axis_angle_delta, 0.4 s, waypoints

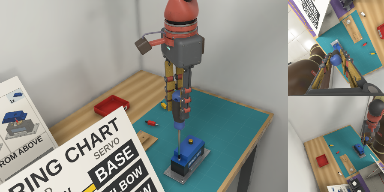R 491 75 221, -1 0 -100, 81 -58 -1, 32. Camera 238 565 613, 49 -68 -55, -83 -56 -5

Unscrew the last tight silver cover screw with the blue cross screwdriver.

position: 0.0 0.1 -0.4; rotation: 0.01 -0.01 1.00 36.5; gripper: 2.2
